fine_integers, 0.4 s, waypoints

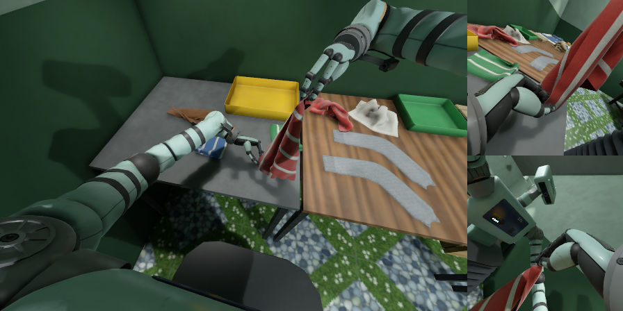R 439 -51 1177, -55 38 -74, -60 43 67, 0, tips 10 35 104, 17 33 102, 2 41 107. L 461 27 882, -76 -53 -37, -62 77 17, 3, tips 13 -31 105, 18 -44 106, 4 -48 105. Base. Head 14 49. Camera 123 20 1382, 56 16 -81, 25 -97 -3
43864,-5079,117650,12196,-23555,-9052,0,1006,3515,10380,1696,3302,10179,217,4145,10665,46108,2741,88173,7567,-18073,2773,282,1319,-3096,10460,1770,-4446,10579,388,-4829,10495,0,0,0,2497,8484

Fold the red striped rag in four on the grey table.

43874,-5097,117653,12200,-23554,-9037,0,1718,6698,8454,1379,1703,9144,525,2630,9778,46091,2769,88228,7646,-18059,2846,0,1292,-3838,10424,1770,-3846,10379,389,-4193,10502,3,20,0,2478,8480
